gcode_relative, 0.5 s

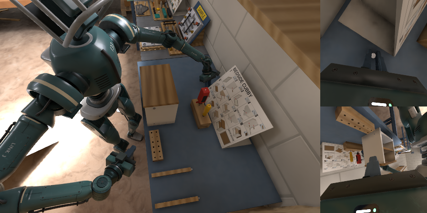R 323 -230 1037, 5 86 -51, -100 2 -6, 0. L 589 430 840, 37 -30 -88, -64 -77 -1, 13. Base. Camera 505 -369 1712, -19 50 -85, 93 37 1

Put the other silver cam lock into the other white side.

T1 G91 G1 X0.0 Y0.0 Z0.0 A0.0 B0.0 C0.0 S0.4
T2 G91 G1 X-35.2 Y9.3 Z64.1 A-4.3 B-4.2 C-1.1 S0.0
